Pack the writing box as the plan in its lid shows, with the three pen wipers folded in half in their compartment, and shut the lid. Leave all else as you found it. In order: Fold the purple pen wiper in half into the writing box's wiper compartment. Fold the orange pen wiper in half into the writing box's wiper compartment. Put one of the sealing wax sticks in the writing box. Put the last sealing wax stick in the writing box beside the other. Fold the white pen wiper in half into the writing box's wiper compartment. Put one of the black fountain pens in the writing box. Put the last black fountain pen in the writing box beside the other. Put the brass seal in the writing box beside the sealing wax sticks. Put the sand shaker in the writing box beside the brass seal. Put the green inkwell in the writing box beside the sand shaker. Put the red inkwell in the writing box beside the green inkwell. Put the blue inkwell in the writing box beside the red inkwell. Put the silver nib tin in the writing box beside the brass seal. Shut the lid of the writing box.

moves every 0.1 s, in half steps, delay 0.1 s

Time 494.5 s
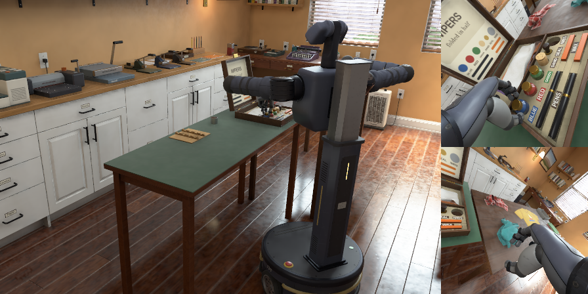C522 R669632847496598517477482596039t515520624i524574626m507574625r490540566l479539559e744594770 L573666816499600501540501408036t515479624i524428625m506428625r490460566l478461559e517609745

L500486500
L501478498
L501470498e499478502
L498468499
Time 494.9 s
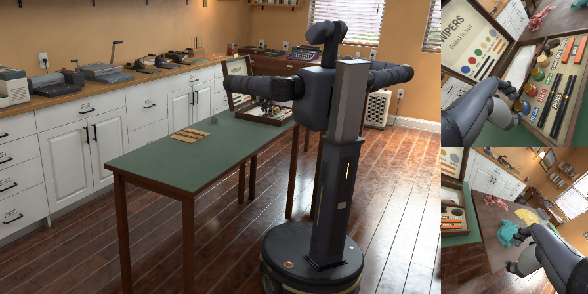C522 R669632847496598517477482596039t515520624i524574626m507574625r490540566l479539559e744594770 L573662815499600501540501408036t515479624i524428625m506428625r490460566l478461559e517607745

L486466498t500501500i500498500m500498500
L467468495498498499500
L449470493498496499500t500503500i500497500m500497500
L435480489498494499500
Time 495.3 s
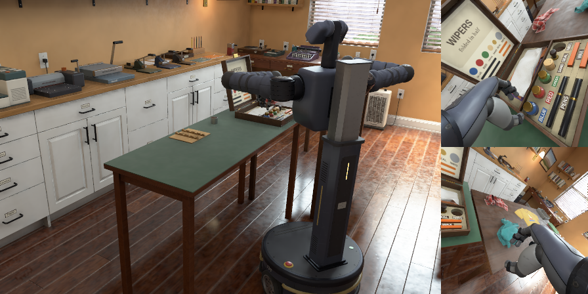C522 R669632847496598517477482596039t515520624i524574626m507574625r490540566l479539559e744594770 L567655815500600500541501409039t515480624i524426625m506426625r490460566l478461559e513603742

L427488488500492500500t500503500i500497500m500497500
L423496491500492500500e462490457
L421500492500492500500t500503500i500497500m500497500
L417502490500492500500
